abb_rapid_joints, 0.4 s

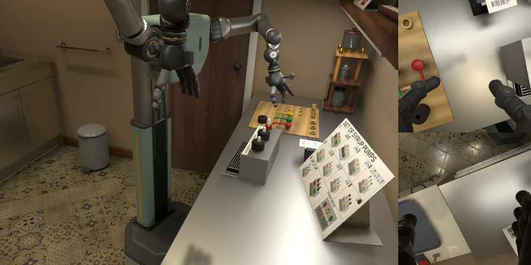R joints -10 140 6 94 -76 48 18, 449 -499 1321, 0 0 -100, 0 100 0, 126, tips 0 -75 145, 23 74 147, 0 74 147, -23 74 147. L joints 108 76 -112 134 -71 -15 -130, 448 327 1067, 33 -4 -94, -8 -100 1, 65, tips 0 42 145, 23 -102 129, 0 -40 147, -23 -103 129. Torso joints 857. Base. Camera 974 -1141 1626, -51 74 -44, 82 58 3
T_ROB_R: MoveAbsJ [-10.0,139.8,5.5,94.1,-75.7,48.0,17.7], vmax, fine, tool0;
T_ROB_R: g_MoveTo 126.1;
T_ROB_R: Set_thumb [0.0,-75.3,145.1];
T_ROB_R: Set_index [23.0,73.6,146.7];
T_ROB_R: Set_middle [0.0,73.6,146.7];
T_ROB_R: Set_ring [-23.0,73.6,146.7];
T_ROB_L: MoveAbsJ [107.6,76.2,-111.8,133.8,-71.0,-15.4,-129.7], vmax, fine, tool0;
T_ROB_L: g_MoveTo 65.0;
T_ROB_L: Set_thumb [0.0,42.2,145.0];
T_ROB_L: Set_index [23.0,-102.5,129.4];
T_ROB_L: Set_middle [0.0,-40.5,146.5];
T_ROB_L: Set_ring [-23.0,-102.7,128.9];
Set_torso [856.8];
Set_base [0.0,0.0,0.0];

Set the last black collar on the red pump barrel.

T_ROB_R: MoveAbsJ [-10.1,139.8,5.6,94.0,-75.7,48.0,17.7], vmax, fine, tool0;
T_ROB_L: MoveAbsJ [106.2,95.6,-110.5,137.1,-73.6,-18.0,-138.0], vmax, fine, tool0;
T_ROB_L: g_MoveTo 65.7;
T_ROB_L: Set_thumb [0.0,42.6,145.1];
T_ROB_L: Set_index [23.0,-102.4,129.5];
T_ROB_L: Set_middle [0.0,-40.8,146.5];
T_ROB_L: Set_ring [-23.0,-103.6,128.4];
